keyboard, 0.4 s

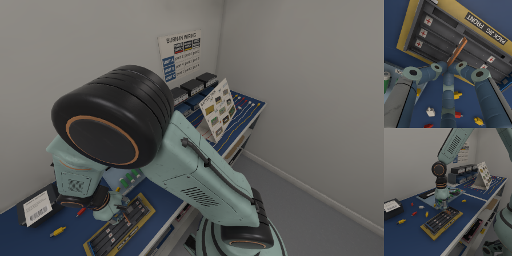R -293 620 134, 5 100 1, -66 4 -75, 0, tips 0 -9 147, 6 4 146, -7 5 146. Base. Camera 680, 0 70 71, 100 0 0

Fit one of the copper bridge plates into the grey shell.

> d1 f11 x1
